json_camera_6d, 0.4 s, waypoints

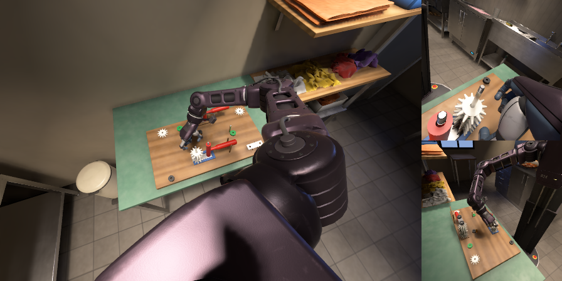R -78 22 664, 17 65 74, -80 54 -28, 32, tips 13 8 92, 13 70 92, 5 36 62, -9 33 55, -18 34 49. Base. Head -39 62. Camera 711, 0 -47 -88
{"arm": {"position": [-0.078, 0.022, 0.664], "rotation": [0.579, 0.540, -0.611, -0.796, 0.535, -0.282], "gripper": 0.032, "thumb": [0.013, 0.008, 0.092], "index": [0.013, 0.070, 0.092], "middle": [0.005, 0.036, 0.062], "ring": [-0.009, 0.033, 0.055], "little": [-0.018, 0.034, 0.049]}, "base": [0.000, 0.000, 0.000], "head": [-0.688, 1.075]}

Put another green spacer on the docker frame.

{"arm": {"position": [-0.113, -0.029, 0.699], "rotation": [-0.051, 0.788, -0.614, -0.999, -0.039, 0.033], "gripper": 0.033, "thumb": [0.013, 0.008, 0.092], "index": [0.013, 0.070, 0.092], "middle": [0.005, 0.037, 0.062], "ring": [-0.009, 0.033, 0.055], "little": [-0.018, 0.034, 0.049]}, "base": [0.000, 0.000, 0.000], "head": [-0.688, 1.075]}
